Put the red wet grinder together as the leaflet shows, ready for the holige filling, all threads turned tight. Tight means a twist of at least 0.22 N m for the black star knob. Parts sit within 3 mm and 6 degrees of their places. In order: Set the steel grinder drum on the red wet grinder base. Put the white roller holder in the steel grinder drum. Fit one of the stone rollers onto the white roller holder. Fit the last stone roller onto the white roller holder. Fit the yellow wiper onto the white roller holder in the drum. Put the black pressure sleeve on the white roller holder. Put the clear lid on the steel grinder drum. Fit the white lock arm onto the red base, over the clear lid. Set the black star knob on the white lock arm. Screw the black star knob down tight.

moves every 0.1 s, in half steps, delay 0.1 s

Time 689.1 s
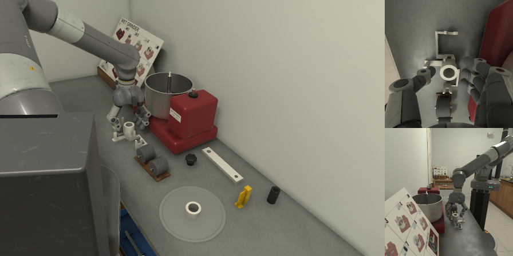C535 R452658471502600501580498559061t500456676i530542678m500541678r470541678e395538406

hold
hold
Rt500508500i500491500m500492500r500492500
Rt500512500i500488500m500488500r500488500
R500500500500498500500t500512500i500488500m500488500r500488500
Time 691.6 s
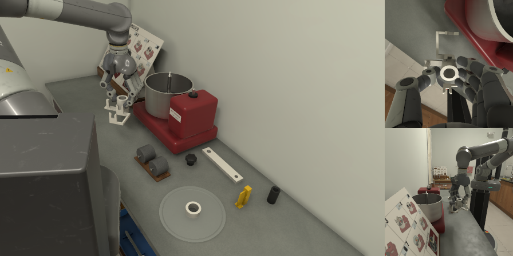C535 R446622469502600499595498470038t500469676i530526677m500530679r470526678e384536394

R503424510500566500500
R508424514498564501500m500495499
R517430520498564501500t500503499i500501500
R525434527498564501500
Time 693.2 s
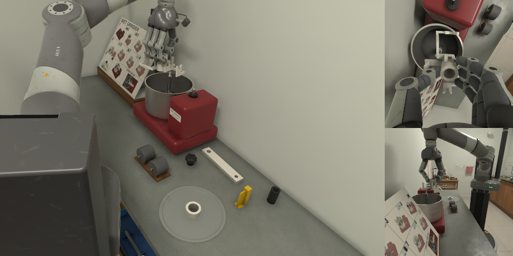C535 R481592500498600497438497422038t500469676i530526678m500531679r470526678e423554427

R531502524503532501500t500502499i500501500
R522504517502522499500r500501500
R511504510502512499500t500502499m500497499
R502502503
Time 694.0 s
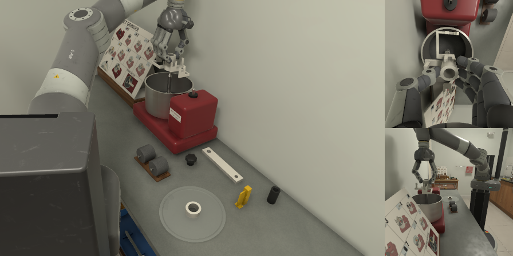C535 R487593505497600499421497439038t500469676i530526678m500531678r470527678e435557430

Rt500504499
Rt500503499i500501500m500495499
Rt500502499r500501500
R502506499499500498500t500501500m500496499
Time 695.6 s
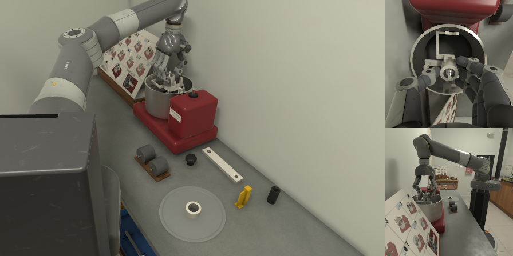C535 R488617506500600497422498437038t500469676i530527678m500530678r470527678e428572433

R500524500e498524504
R500518500t500504499
R500518500t500503500m500495499
R499522498t500502500i500501500r500501500
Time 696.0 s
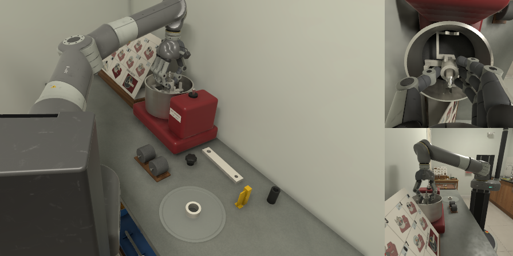C535 R488622506500600498422499437038t500470676i530526678m500531679r470526678e427577433

R499528498t500501500
R500530500m500496499
R500528500r500501500
R500524500
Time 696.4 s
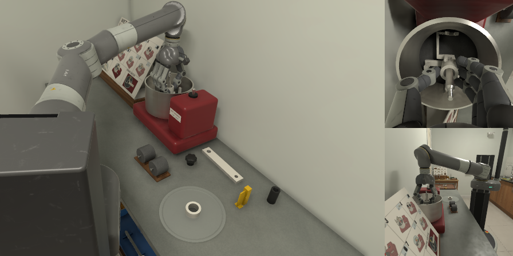C535 R488628506500600497422499437039t500469676i530527678m500531679r470527678e426581434

R500518500i500501500r500501500
R500512500t500501499
hold
hold
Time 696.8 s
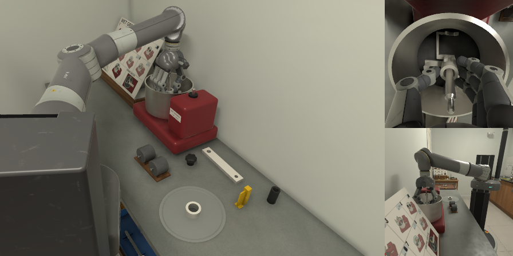C535 R488631506500600498422499437039t500468676i530527678m500530678r470527678e426583434

Rt500503499i500499500m500496499
Rt500506499i500498500m500495499r500498500
Rt500503500i500499500m500497500r500499500
R502500499t500499500i500501500m500500501r500501500
R500498500t500497500i500503500m500502500r500503500
Rt500496500i500504500m500503500r500504500
Rt500495500i500505500m500504499r500505500
Rt500492500i500509500m500507499r500509500
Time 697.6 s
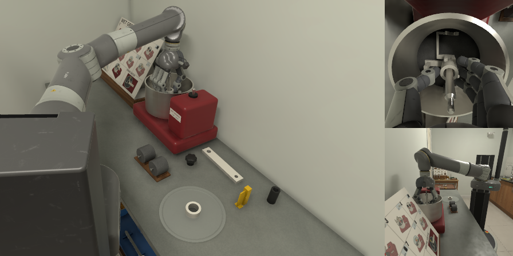C535 R488631506500600497422499437043t500466676i530529678m500533679r470530678e426582434

Rt500494500i500508500r500508500
Ri500506500
Ri500503500m500501500
R502488499t500494500i500506500m500505500r500506500
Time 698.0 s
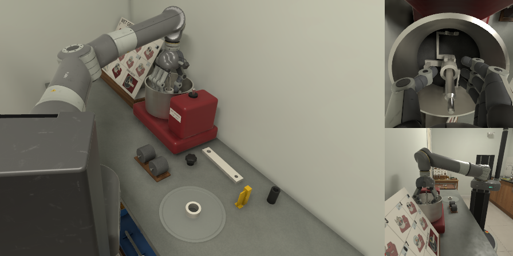C535 R488631506500600497422499437055t500460676i530537678m500539678r470538678e426582434

R502464499i500506500
R499436498
R499410498
R501402490499496498500e512438493
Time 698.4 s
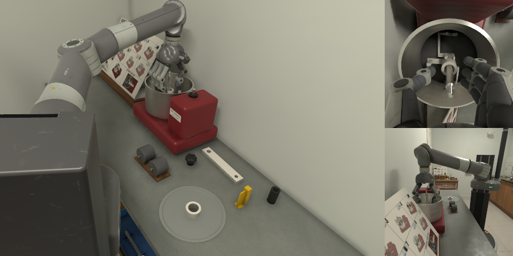C535 R488621505500600498422499437064t500455676i530543678m500543678r470543678e427573433

R503410470501486497500e487442487
R504434449505476497500e455452480
R505464427506468494500
R510490412508464493500
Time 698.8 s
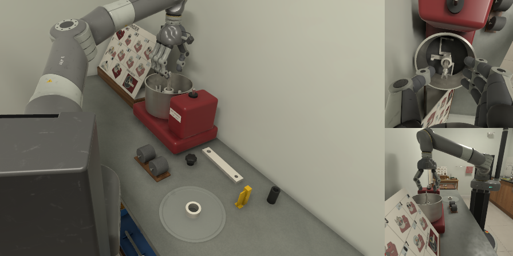C535 R489603497503600501432503427065t500455676i530543678m500543678r470543678e418563429

R511504402508460493500
R513514394508456493500
R513520390510452494500
R514526387511452496500e448466459
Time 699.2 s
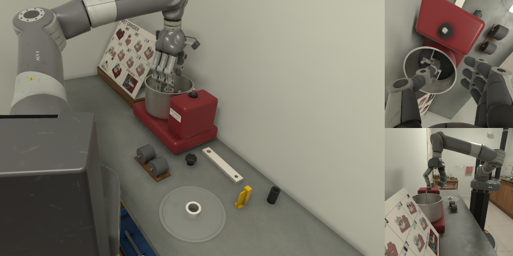C535 R492605475506599510459512410065t500455676i530543678m500543678r470543678e402556420

R514532384511450496500e463460462
R514538384511450496500
R514544387511450498500
R511550391512450500500
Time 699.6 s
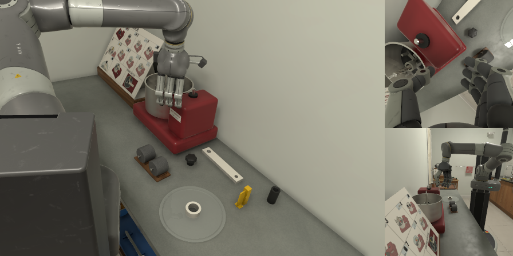C535 R495612450502597523496523403065t500455676i530543678m500543678r470543678e398543411

R509558394511450503500
R505564399512452504500
R502572410510452505500e590434495
R499580421509452504500e604452505
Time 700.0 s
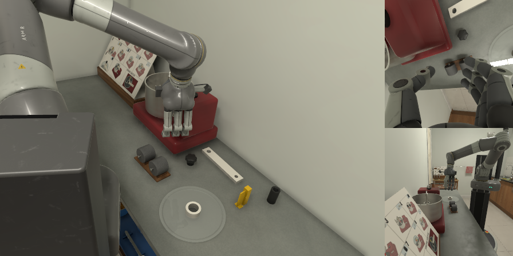C535 R496626427489594532532534411065t500455676i530543678m500543678r470543678e413526407

R493578441509456504500e602470511
R489572462508462505500e590492518
R489562481505472504500
R490548495502482503500
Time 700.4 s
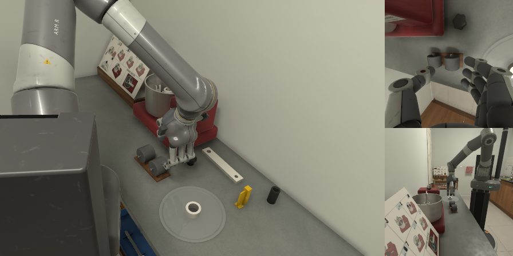C535 R494643416475591533556541428065t500455676i530543678m500543678r470543678e434523411

R492528498500490500500
hold
hold
hold
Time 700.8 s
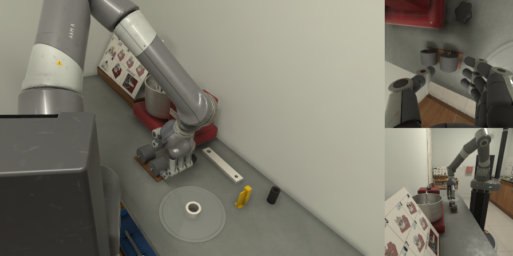C535 R492648416472591532560542432065t500455676i530543678m500543678r470543678e436524412

hold
R497518507
R491534512499500503500
R489536513
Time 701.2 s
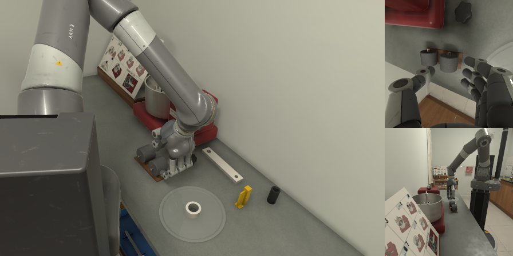C535 R492650416472591532560542432065t500455676i530543678m500543678r470543678e436525413

R490532511
R490530511
R490528511
R493524509
